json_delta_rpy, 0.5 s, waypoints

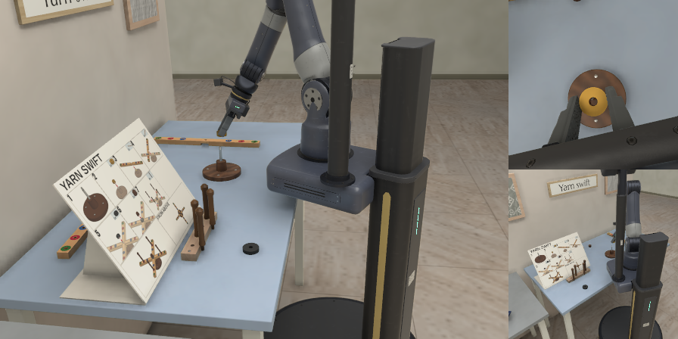R 437 20 151, 38 33 -87, 67 -75 1, 33. Base. Camera -588 1196 670, 56 -73 -39, -80 -59 -4

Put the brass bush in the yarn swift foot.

{"arm": {"position": {"x": -0.3, "y": 11.7, "z": -15.0}, "rotation": {"roll": 0.1, "pitch": 0.2, "yaw": -0.2}, "grip": 0.26}, "base": {"forward": 0.2, "left": -0.2, "turn_left": 0.0}}
